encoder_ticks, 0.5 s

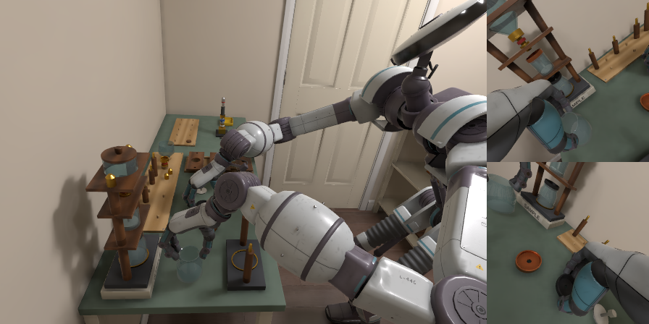R joints 83 31 -60 103 35 -77 43, 780 -22 13, 0 0 -100, 96 28 0, 50, tips 22 22 153, 33 92 155, 9 93 155. L joints 90 55 -59 104 51 -69 40, 804 281 88, 0 1 -100, -99 10 0, 49, tips 22 -23 153, 34 -92 155, 9 -92 155. Torso joints 383. Base. Camera 745 845 679, -10 -87 -49, -99 7 8
2993,2400,1371,3220,2445,1172,2541,50,22,22,153,33,92,155,9,93,155,3072,2676,1374,3235,2626,1259,2501,49,22,-23,153,34,-92,155,9,-92,155,383,0,0,2048

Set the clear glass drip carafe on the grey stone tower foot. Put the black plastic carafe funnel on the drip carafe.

2993,2400,1370,3220,2444,1172,2540,36,23,34,152,33,87,154,9,87,153,3071,2739,1380,3392,2637,1199,2582,34,22,-35,151,34,-86,154,9,-85,153,383,0,0,2048
